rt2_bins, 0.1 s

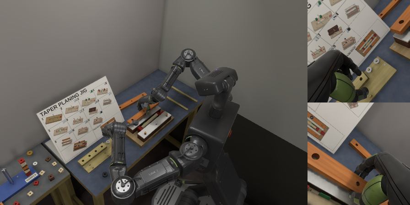R 454 -98 103, -1 -1 -100, 98 -19 -1, 29, tips 15 23 124, 24 67 125, 6 67 125, -10 43 56, -22 41 51. L 470 199 138, 0 0 -100, -87 50 -1, 17, tips 15 -25 124, 15 -68 125, 6 -44 75, -10 -40 66, -22 -39 60. Base. Camera -57 859 1204, 31 -66 -68, -87 -48 7

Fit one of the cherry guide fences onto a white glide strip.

0 128 128 126 128 128 128 216 128 128 128 128 128 128 128 128 128 128 128 128 128 128 128 128 128 128 128 128 128 211 128 128 128 128 128 128 128 128 128 128 128 128 128 128 128 128 128 128
